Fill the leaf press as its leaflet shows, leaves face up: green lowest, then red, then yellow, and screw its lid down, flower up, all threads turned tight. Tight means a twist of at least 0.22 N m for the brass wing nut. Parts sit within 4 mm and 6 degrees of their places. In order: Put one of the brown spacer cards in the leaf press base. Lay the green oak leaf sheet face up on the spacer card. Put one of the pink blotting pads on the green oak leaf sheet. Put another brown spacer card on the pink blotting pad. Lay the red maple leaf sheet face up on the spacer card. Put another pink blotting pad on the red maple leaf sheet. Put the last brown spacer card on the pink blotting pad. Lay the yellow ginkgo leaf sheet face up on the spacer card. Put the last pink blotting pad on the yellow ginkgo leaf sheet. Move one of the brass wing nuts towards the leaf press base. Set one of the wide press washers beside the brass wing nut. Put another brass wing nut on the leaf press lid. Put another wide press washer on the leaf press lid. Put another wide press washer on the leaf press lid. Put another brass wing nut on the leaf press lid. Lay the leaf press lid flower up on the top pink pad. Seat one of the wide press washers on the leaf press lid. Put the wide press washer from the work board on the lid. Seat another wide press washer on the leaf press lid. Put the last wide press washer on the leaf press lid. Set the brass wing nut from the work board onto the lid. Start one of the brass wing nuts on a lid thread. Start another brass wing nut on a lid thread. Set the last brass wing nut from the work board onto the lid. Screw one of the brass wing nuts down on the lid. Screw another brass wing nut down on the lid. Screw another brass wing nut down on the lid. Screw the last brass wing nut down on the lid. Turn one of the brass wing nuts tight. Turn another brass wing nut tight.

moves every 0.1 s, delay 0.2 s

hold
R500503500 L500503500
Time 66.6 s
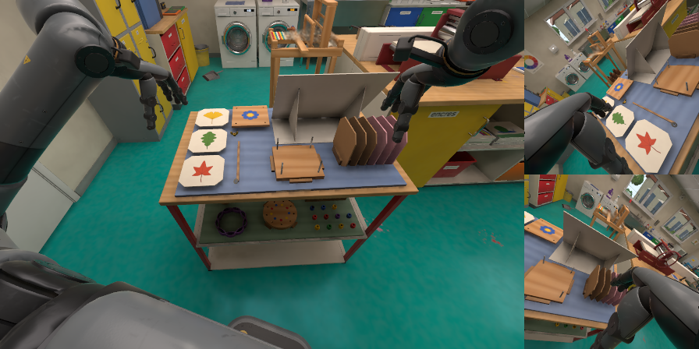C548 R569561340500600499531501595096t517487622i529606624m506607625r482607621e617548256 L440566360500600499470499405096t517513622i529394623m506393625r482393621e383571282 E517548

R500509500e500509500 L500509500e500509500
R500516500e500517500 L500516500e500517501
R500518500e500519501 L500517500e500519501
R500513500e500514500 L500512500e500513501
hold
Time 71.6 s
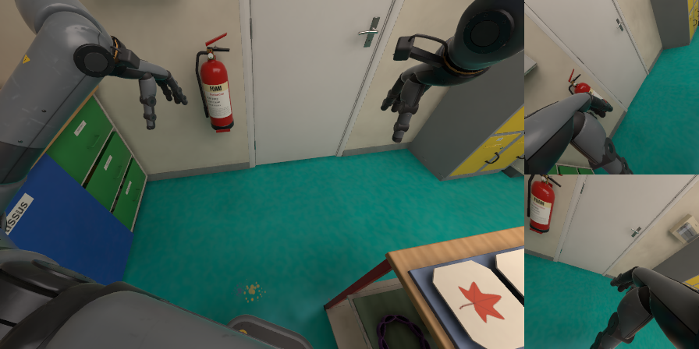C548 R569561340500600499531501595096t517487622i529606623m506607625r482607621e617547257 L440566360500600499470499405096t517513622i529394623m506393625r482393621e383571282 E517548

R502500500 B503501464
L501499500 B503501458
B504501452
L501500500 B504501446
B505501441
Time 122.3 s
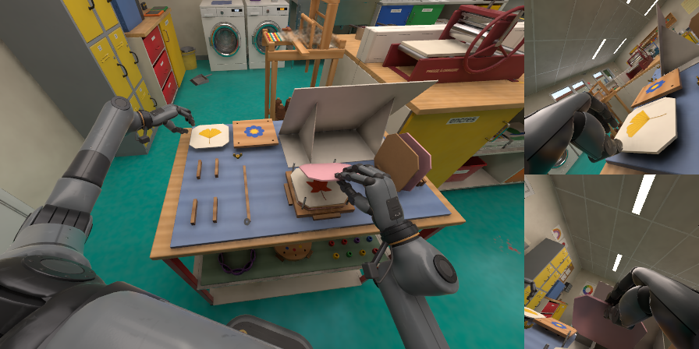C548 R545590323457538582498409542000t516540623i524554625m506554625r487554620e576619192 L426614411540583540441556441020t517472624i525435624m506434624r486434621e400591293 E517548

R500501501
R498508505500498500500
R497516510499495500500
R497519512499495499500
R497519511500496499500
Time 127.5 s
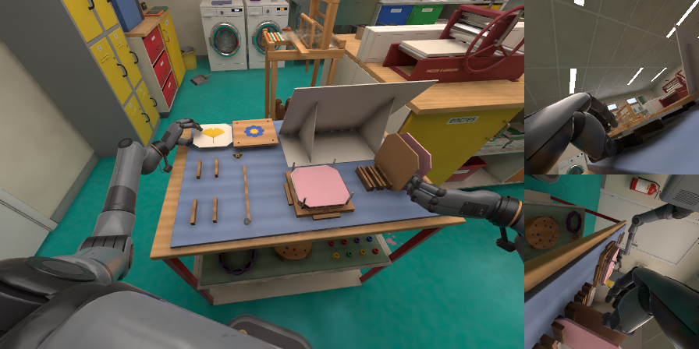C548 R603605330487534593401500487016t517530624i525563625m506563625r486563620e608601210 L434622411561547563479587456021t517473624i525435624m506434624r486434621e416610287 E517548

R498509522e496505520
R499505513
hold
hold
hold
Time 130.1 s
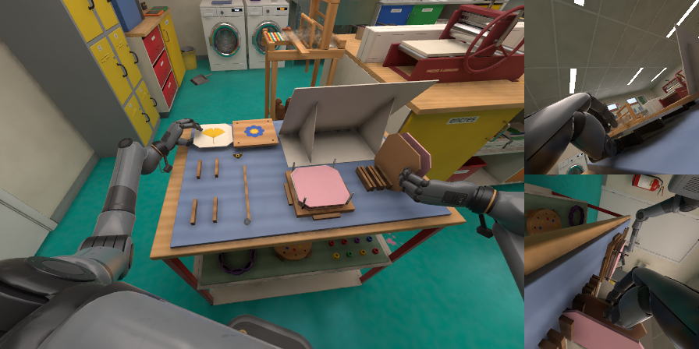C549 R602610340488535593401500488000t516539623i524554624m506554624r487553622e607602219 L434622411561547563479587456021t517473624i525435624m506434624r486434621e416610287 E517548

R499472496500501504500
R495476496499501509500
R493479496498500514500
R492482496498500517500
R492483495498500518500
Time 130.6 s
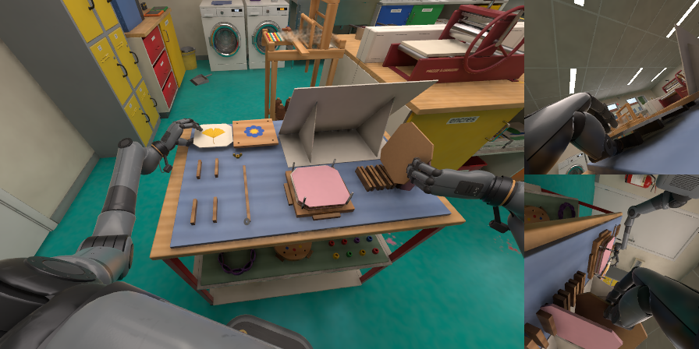C548 R601598339487535593401493489000t517539623i524554625m506553624r487550621e610600219 L434622411561547563479587456021t517472624i525435624m506434624r486434621e416610287 E517548

R492483494498501518500
R491484495498501517500
R490486495498500517500
R489488495498500518500
R487490495497501517500
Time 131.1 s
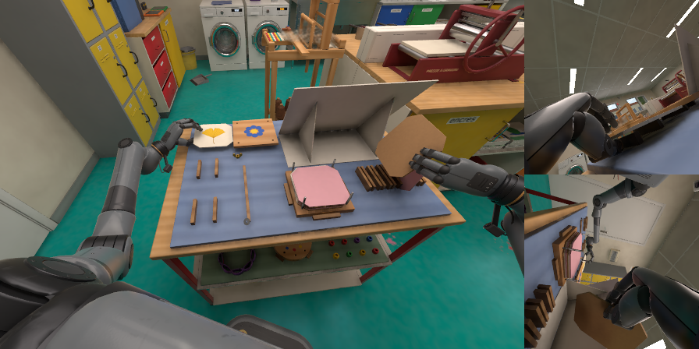C548 R597589336477533591408461491000t517539623i524554625m506553624r487550621e607603218 L434622411561547563479587456021t517472624i525435624m506434624r486434621e416610287 E517548

R484491494495502516500
R480493494494503516500
R477498494493503516500
R474501493493503515500e483513486
R472503493492504515500e481512485
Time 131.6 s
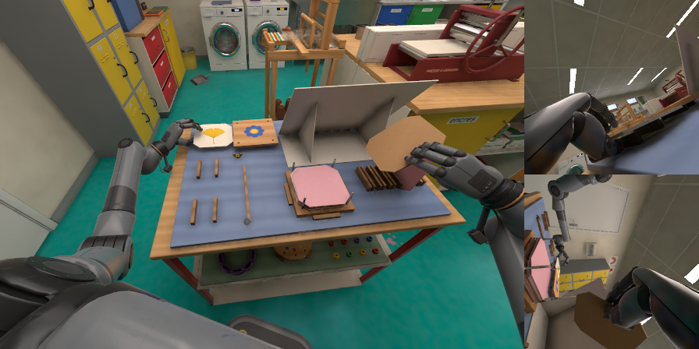C548 R588583333469532590425434498000t517539623i524554625m506553624r487550621e601609214 L434622411561547563479587456021t517472624i525435624m506434624r486434621e416610287 E517548

R471504493492504515500
R472504493492503515500i498478488m500491495
R472505493492503515500
R472505493492503515500
R472505493492504516500
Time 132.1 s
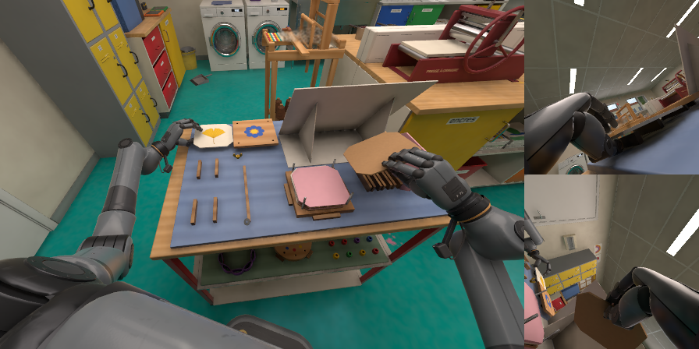C548 R573585329465536587448416514000t517539623i524554625m506553624r487550621e592614206 L434622411561547563479587456021t517472624i525435624m506434624r486434621e416610287 E517548

R471505493492504515500
R471505493492503515500
R472505494492503515500
R472505494493503515500
R472504493493503515500
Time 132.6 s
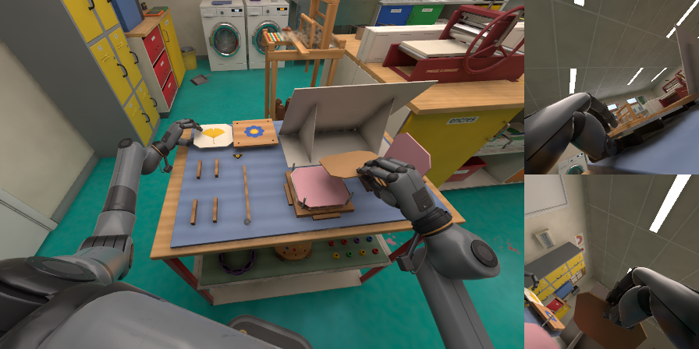C548 R557588326460538583475408530000t517540623i524554625m506553624r487550621e584617197 L434622411561547563479587456021t517472624i525435624m506434624r486434621e416610287 E517548

R478503494494503511500
R490502497497501505500
R498500500499500501500
hold
R500500500
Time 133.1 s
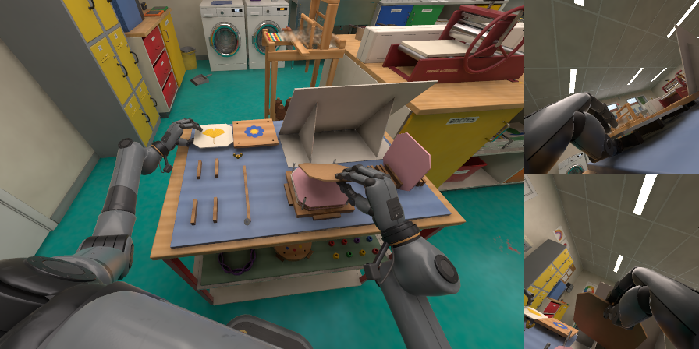C548 R545590323456538581497409541000t517540623i524554625m506553624r487550621e577619192 L434622411561547563479587456021t517472624i525435624m506434624r486434621e416610287 E517548

R499504503500499498500
R496512510500496495500
R495517514500495493500
R495518515500495493500
R496515513500497495500t505535481m500492496
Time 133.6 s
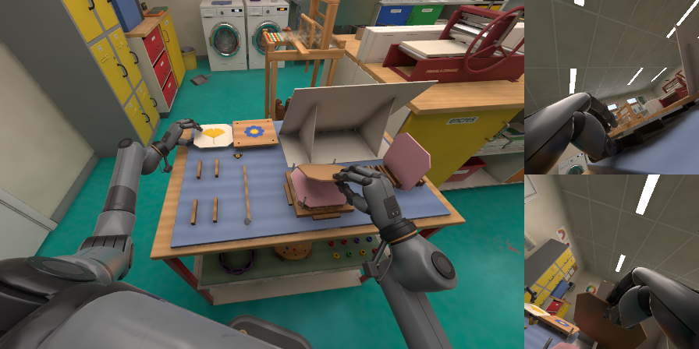C548 R544592325455540580493409542000t517540623i524554625m506553624r487550621e579619195 L434622411561547563479587456021t517472624i525435624m506434624r486434621e416610287 E517548

R497511510
R498507506
hold
R500501501
hold
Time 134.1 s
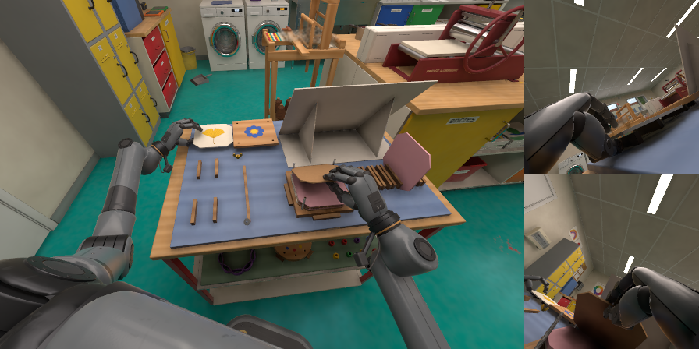C548 R543600331455543578485410541000t517540623i524554625m506553624r487550621e579620201 L434622411561547563479587456021t517472624i525435624m506434624r486434621e416610287 E517548

hold
R499510499501499499500t502519492i499488495m500496498r500496498 Lt500494500i500504500m500505500r500505500
R498518498502499499500t500501500i500499500m500499500r500499500e479507496
R497522497502499499500t500499500i500501500m500501500r500501500e476508495 Lt500494500i500504500m500505500r500505500
R497521498502498498500t500499500i500502500m500502500r500502500e480505496 Lt500494500i500504500m500505500r500505500
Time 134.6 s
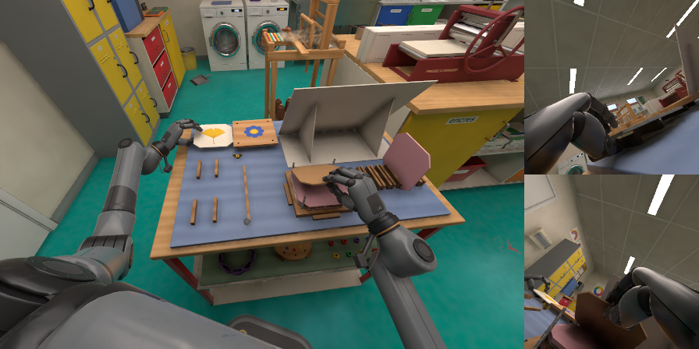C548 R543602330455543578483410540000t517539623i524555625m506553624r487550621e578620201 L434622411561547563479587456016t517470624i525437624m506437625r486436621e415610287 E517548

R499518496502499498500t500500499i500503500m500503500r500503500e485502494 Lt500494499i500504500m500505500r500505500
R501513491502499499500t500499499i500503500m500503500r500503500e489500491 L500498500501501500500t500494499i500504500m500505500r500505500
R501507486t500494500i501507500m500508500r499508499 L500485499503501500500t500499500i500504500m500501500r500505500
R502502484t500493500r499508499 L498473499506501500500i500505500r500505500
R503500483t500496500i500504500r499508500 L499467497507502500500i500505500e493497499
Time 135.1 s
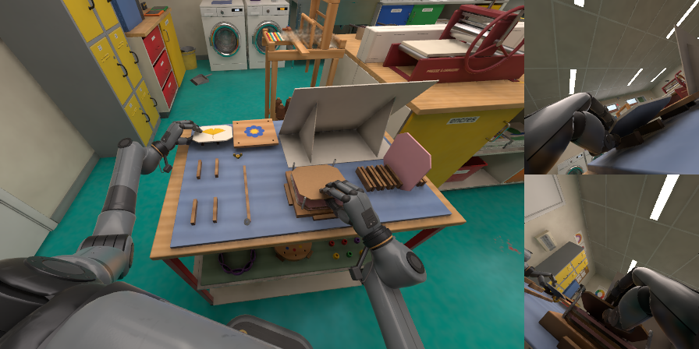C549 R542611327454540579481409536005t517536623i524558625m506557624r487554621e568623197 L434621411562546563479588457003t517463624i524443625m506443625r487444621e416610287 E517548

R504499482500500499500t500499500 L503465495508503500500t500492498i500503499m500503499r500502499
R507493478502499495500 L513468486510503500500t502478491i499510495m500507497r500503499
R510487475504498490500 L524474476512503500500t505465483i499517491m500510495r500505498
R516485477505497486500 L533481469512503500500t506464480i498520489m500510495r500506497
R520486483506497484500 L538486466512503500500t505465481i498521489m500510495r501506497e512518473
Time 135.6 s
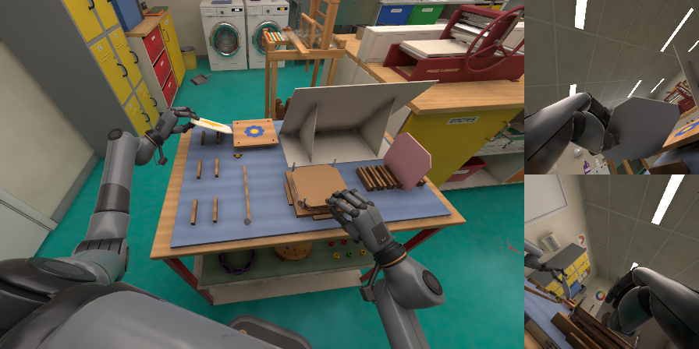C549 R545609316455541579475409534016t517530623i525563625m506563624r486563621e568619188 L438604407564537567477593472000t517461623i524445624m506445624r487447621e414610285 E517548

R526491492506497484500 L539489464511503499500e513517473
R530496499506496484500 L539489464511504499500e516516474
R534499503507496483500 L540490465512504500500e519514477
R536500505507497483500 L541491466512504500500e520512478
R536500505506497484500 L542492465511504500500e519510478
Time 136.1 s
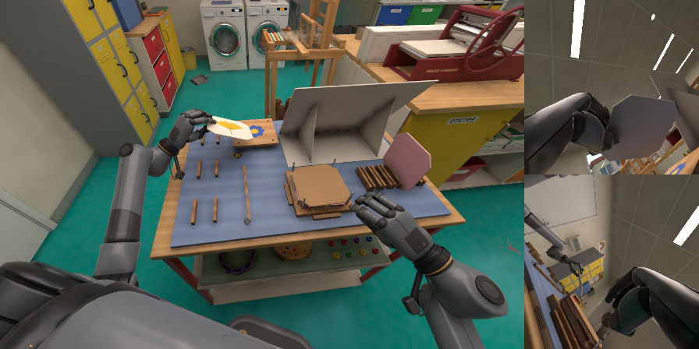C548 R558604311463545582447418521016t517530623i525563625m506563624r486563621e579613183 L458596388568522570476597494000t517460623i524445624m506446624r487448621e421619270 E517548

R535501505506497484500 L541493466508503500500e518509477
R535501505506497483500 L542493467505502499500e508505475
R536501505506497483500 L543494467e498501475
R535500505506497484500 L543496468e499501476
R535500505506497484500 L544496468e498500479
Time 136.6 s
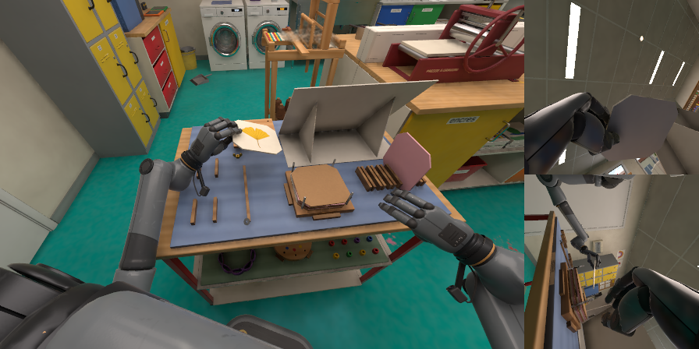C548 R578605313472545585423437508016t517530623i525563625m506563624r486563621e591610190 L481592370571511569476597509000t517460623i524445624m506446624r487448621e429624257 E517548

R535501505506497483500 L544497468e495498482
R535501505506497483500 L544498468e499499484
R534501507506497483500 L544498468e505500485
R532501509506497484500 L543497470e506500488
R527501515506497484500 L538497473e499499495
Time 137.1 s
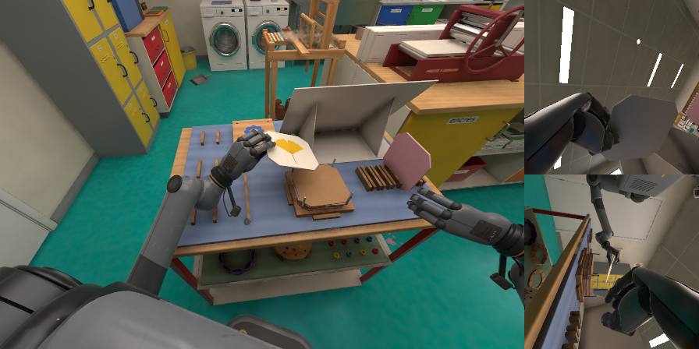C548 R597605316480542589407463497016t517530623i525563625m506563624r486563621e600605197 L506591352571512569476597509000t517460623i524445624m506446624r487448621e428624246 E517548

R521502521506498484500 L530498478500500499500e496499499
R514502526506498484500 L517500488
R510502526505498486500 L505500496
R506501517503499491500
R502501507501500496500
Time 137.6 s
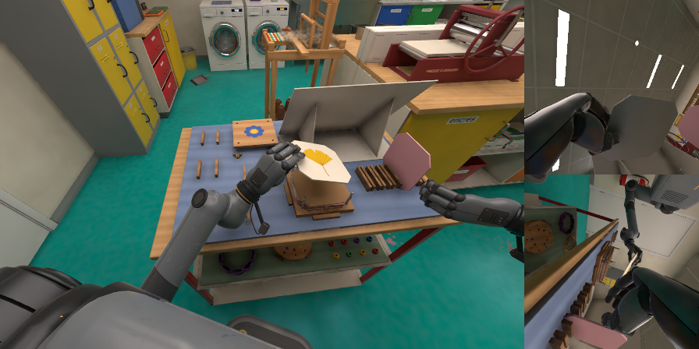C548 R610606327487535593401493489016t517530623i525563625m506563624r486563621e607601208 L521590341571511569476597509000t517460623i524445624m506446624r487448621e428624242 E517548

Lt506466482i498522489m500510495
hold
R500500500
hold
R500500502 L501500500500500501500
R499502509 L508502501500501507500
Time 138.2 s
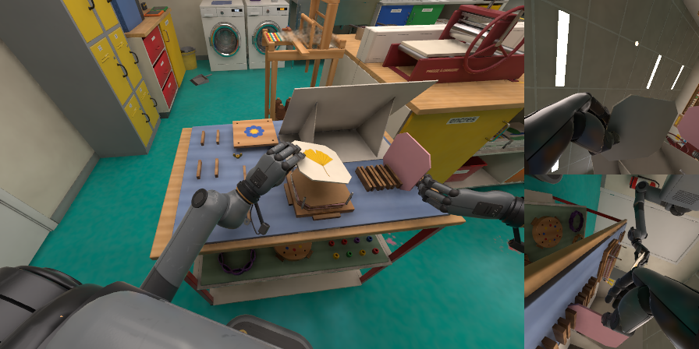C548 R611606330488535593401499488016t517530623i525563625m506563624r486563621e609600212 L521590341572511569476597509000t517460623i524445624m506446624r487448621e428624242 E517548

R499506517 L515503501499502513500
R499507520 L517501500499503514500
R498506519 L514502500499503513500
R499505516500500499500 L511504500499502512500
R500503509 L513506500499501514500
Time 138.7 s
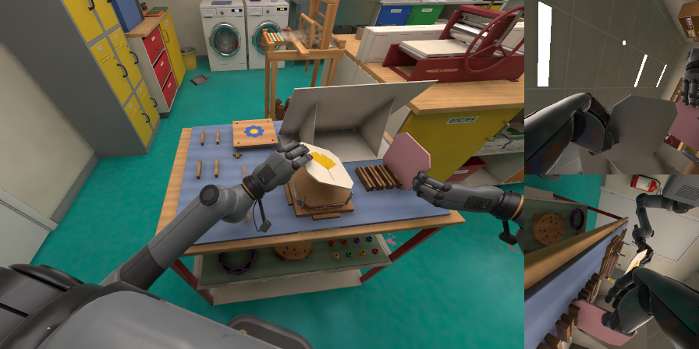C548 R611608336488535593401499488016t517530623i525563625m506563624r486563621e609600218 L526591341571523567462592509000t517460623i524445624m506446624r487448621e409615264 E517548

R500501503 L516507501499501517500
L513509503499501513500
L511510503
L508507501
Lr500502499
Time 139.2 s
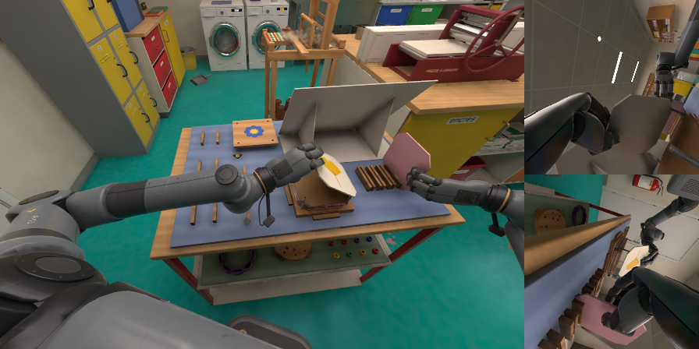C549 R611610340489535593401500488016t517530623i525563625m506563624r486563621e609600222 L533595343564540566440580509000t517460623i524445624m506447623r487450620e399585298 E517548

hold
L500500499500500501500
hold
hold
Rt500502500i500498500m500499500r500498500 L496507502494497498500t504471485i498520490m500507496r500501500
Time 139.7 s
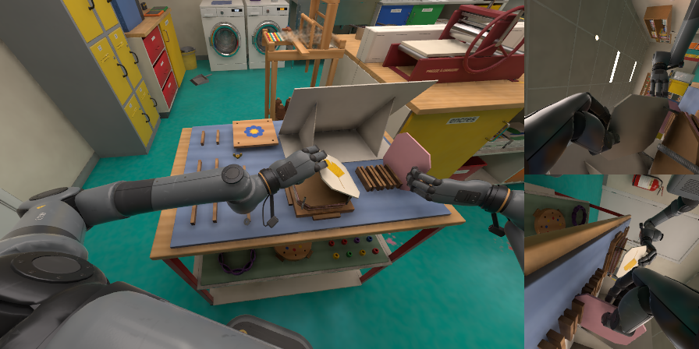C548 R611610340489535593401500488016t517530623i525563625m506563624r486563621e609600222 L535597343563541565440579509000t517460623i524445624m506447623r487450620e401586299 E517548

Rt500505500i500495500m500495500r500495500 L494514503488493495500t501487496i499509497m500503499
Rt500505500i499495500r500495500 L493517503485491493500t500501500i500499500m500499500r500499500
Rt500505500i499494500m500495500r500495500 L493517503485491493500
Rt500504500i499494500m500495500r500495500 L493517503485491494500t500500499i500497500m500498500r500498500
R500498500t500504500i499494500m500495500r500495500 L494517502485492494500t500500499i500497500m500498500r500497500e503516488
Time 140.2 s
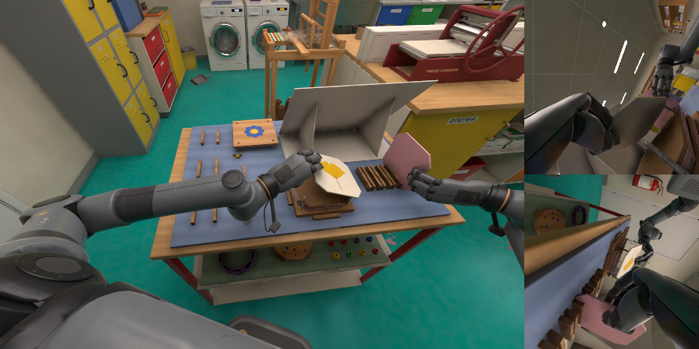C548 R611610340489535593401500488008t517534623i525559625m506559625r486559621e609600222 L533602344561547564445583492000t517462624i524445624m506447624r487450620e402590296 E517548

R501489499t500504500m500495500r500495500 L495516501486492494500t500503499i500496500m500495500r500495500e504516488
R500479499t501507498i500495498m500499499r501494500 L496514501488493495500t500508500i501491500m500490500r499491500e504512491
R499474498500500503500t503521491i499487494m500495497r500496498 L498510500492496497500t500508500i501491500m500490500r499490501e503507494
R498474497499500507500t505534482i498481490m500492494r501493497 L497506500496498499500i500496500m500494501r499492501
R495477496498501512500t505536480i498480490m500491495r501492496 L492503499t500501500m500499501
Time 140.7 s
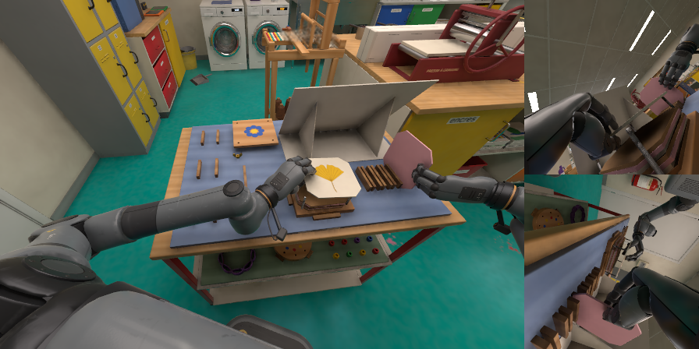C549 R611605340489535593401500488001t517537624i524554625m506554625r487553622e610599222 L529611344557557559458582462012t517467623i525438625m506440624r487443620e403598290 E517548

R492480495498501515500t506536480i498480490m500491495r501492496e495507500 L486502498i500502500r500498500
R491481494498500517500t506535481r501492496 L482501498t499503501m500502500r500499500
R491482495498500518500i498477489 L481500498t498505501m500501500
R491484496498501518500r500495498 L479499499
R491485496498501518500 L476496500t498505501
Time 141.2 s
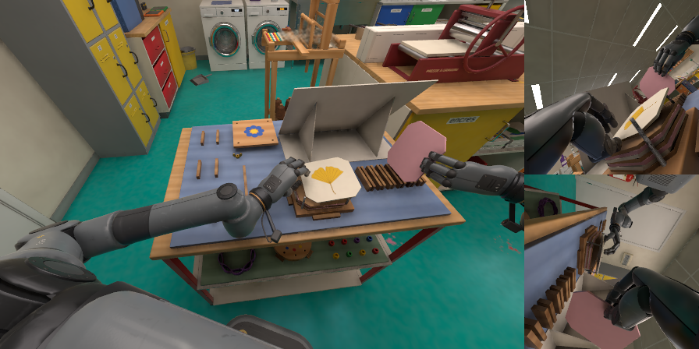C548 R608593338482535592403477489000t517540623i524554625m506553624r487552621e609600222 L524613344557558558459581459017t518469623i525435625m506435625r486435621e399596287 E517548

R490486495498500518500 L468488503t500503501
R487488495498500518500 L460480506t501500500e471463484
R483491494496502517500 L457474507t501498500e471455482
R479492493495503516500 L457471508e475456477
R476495493494503515500 L459470508e480470467
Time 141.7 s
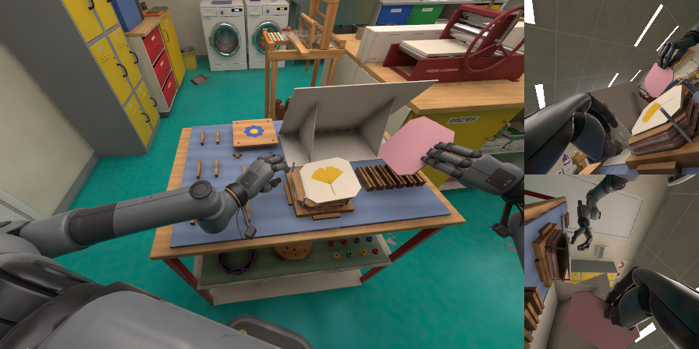C549 R601585335471531591416446492000t517540623i524554625m506553624r487552621e605605220 L508608345557558558459581459022t516473624i525435625m506435625r486435621e387584280 E517548

R473499493493503514500 L460470508500499501500e484477463
R469502493493503514500i498477488m500491496r500494497 L458470509e487472465
R467504493493503515500 L457469509e489470465
R466505493492503516500 L460471509e492477467
R467504493492504515500 L467476507e496487473
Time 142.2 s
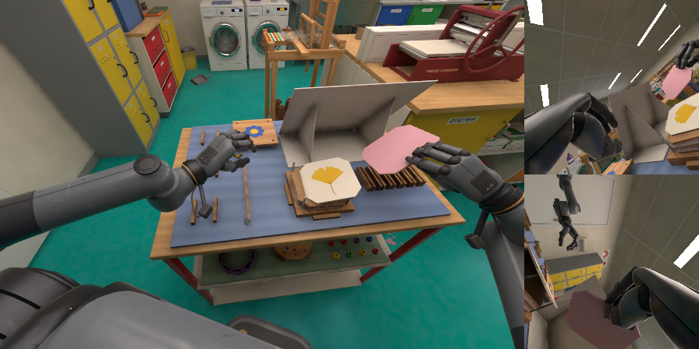C548 R588584332468534589435424505000t517540623i524554625m506553624r487552621e598611212 L486591350557558558459581458020t517471624i525435625m506435625r486435621e376565263 E517548

R467505493492504515500 L479484505e499493484
R467505493492503515500
R467505493492503515500 L498499501
R467505493492504515500
R467505492492504515500
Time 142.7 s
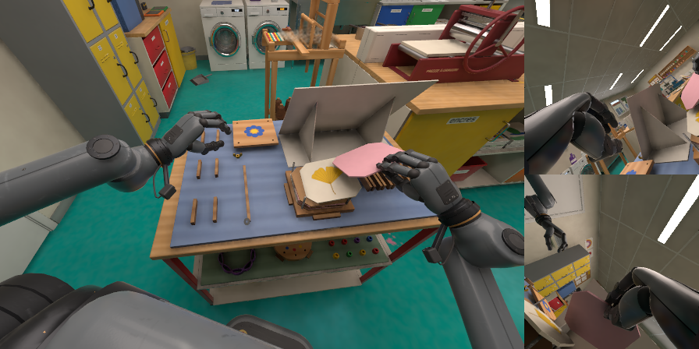C548 R569586328463537585460411522000t517539623i524554625m506553624r487552621e589616203 L472580352557558558460581458020t517471624i525435625m506435625r486435621e374557252 E517548

R466505492493503515500 L500500500
R467505493493503515500
R469504494493503514500 L500500501500500501500
R479502495495502509500 L500500500
R492501498
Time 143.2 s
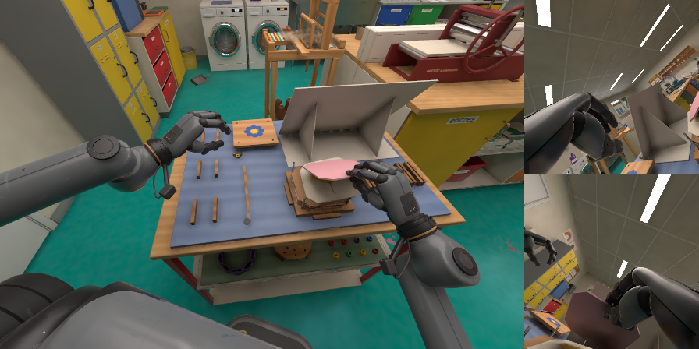C548 R551589324458538582489408537000t517539623i524554625m506553624r487552621e579618194 L472580352557558558460582458020t517471624i525435625m506435625r486435621e374557252 E517548

hold
hold
hold
hold
R500500500500500501500
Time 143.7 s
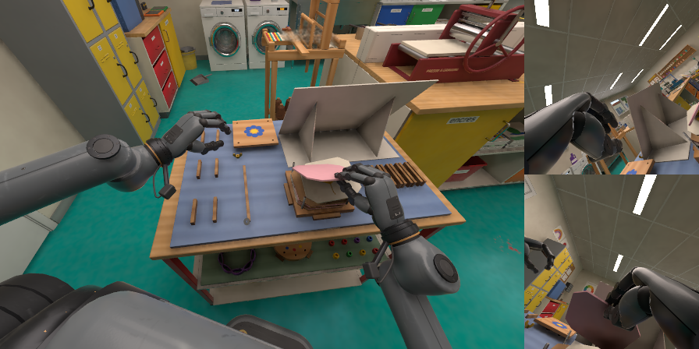C548 R545589323457538582497409541000t517539623i524554625m506553624r487552621e577619193 L472580352556558558459581458020t517471624i525435625m506435625r486435621e373556252 E517548

R500501500
hold
hold
L510495498499507498500
L521490496497515496500
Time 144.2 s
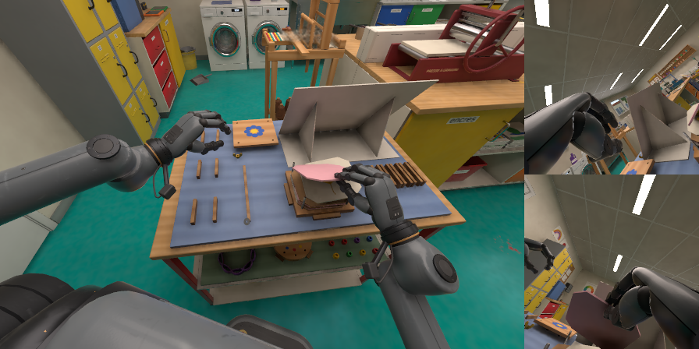C548 R545590323456538582498409541000t517539623i524554625m506553624r487552621e576619193 L472580352556558558459581458020t517471624i525435625m506435625r486435621e374556252 E517548

L525489495495518496500
L523491494493518498500
L522492493492518501500e504501525
L521494493492516503500e506500526
L520497495491515506500e506494528
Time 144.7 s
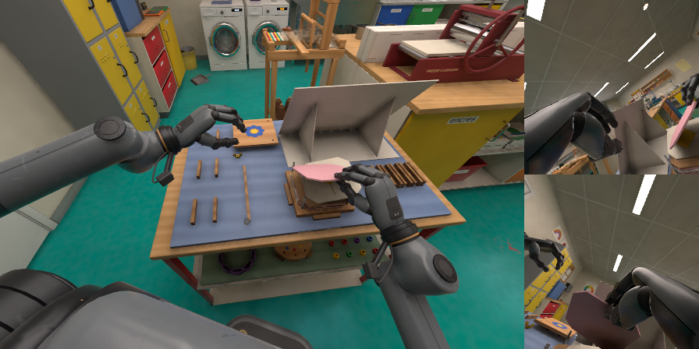C549 R545590323456538582498409541000t517539623i524554625m506553624r487552621e576619193 L483576349572559535452580464020t517471624i525435625m506435625r486435621e375561260 E517548

L518499496490514508500e506485529
L515500498490511510500e507477528
L513500499490509513500e509474527
L511500501490506515500e510472524
L509500504490503516500e511471522
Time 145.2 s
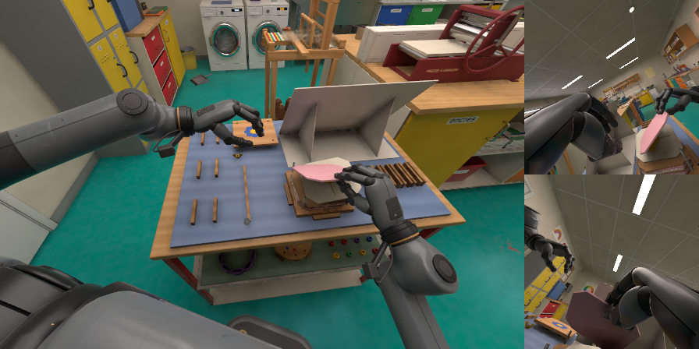C549 R545590323456538582498409541000t517539623i524554625m506553624r487552621e576619193 L493575346568573505433565465020t517471624i525435625m506435625r486435621e378555275 E517548

L507499507491500516500
L505497509493497516500
L503495511494494517500
L502493512495492516500
Ri498476488m500492497 L501491513496490515500
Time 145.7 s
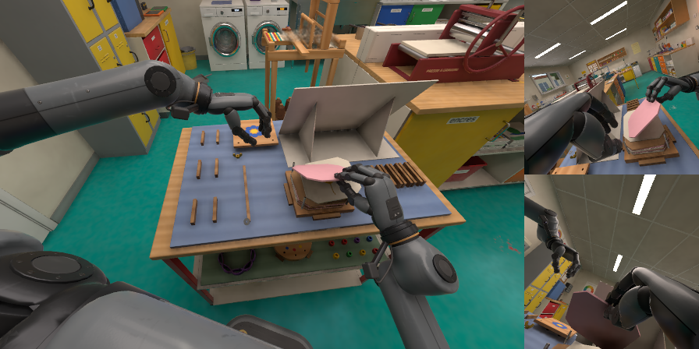C548 R545590323456538582498409541000t517539623i524554625m506553624r487552621e576619193 L496575349543590490417535457020t517471624i525435625m506435625r486435621e384544288 E517548

L499490514498489515500
L498488514499488514500
L498486514500486512500
L497483514501485511500
L496481513502484510500
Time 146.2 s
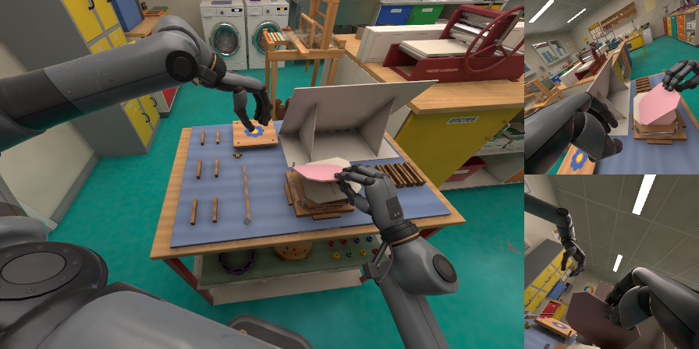C548 R545590323456538582498409541000t517539623i524554625m506553625r487552621e576619193 L494570356519598490421509439020t517471624i525435625m506435625r486435621e391544298 E517548

L495480513502484509500
L495479513503483509500
L495479511504483508500
L495479510505484506500
L497486506503490504500
